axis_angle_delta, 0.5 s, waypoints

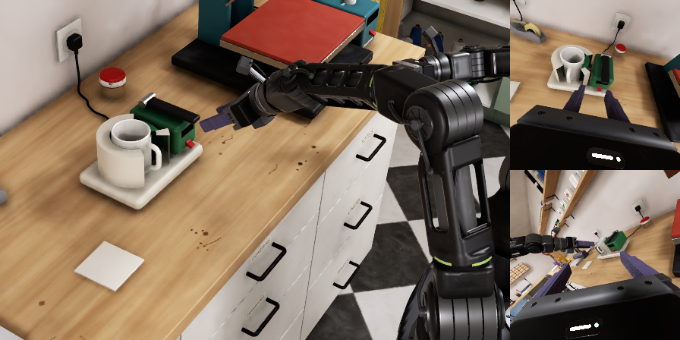R 467 -289 1083, 68 73 -7, 64 -64 -43, 110. L 662 -26 1060, 74 -8 -66, -7 -100 4, 44. Camera -62 1149 2062, 36 -68 -63, -85 -51 6

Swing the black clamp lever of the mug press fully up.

right position: 0.0 0.0 0.0; rotation: -0.24 -0.63 0.74 0.1
left position: 4.7 -3.9 -2.1; rotation: 0.53 0.13 0.84 4.9
